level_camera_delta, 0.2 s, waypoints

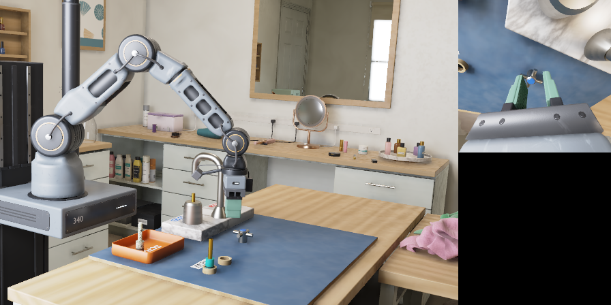R 29 379 1432, 0 100 0, -6 0 100, 31. Base. Camera 470, 1 15 99, 100 -5 0

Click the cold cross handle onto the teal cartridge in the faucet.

R520512492500484500500 B500500500
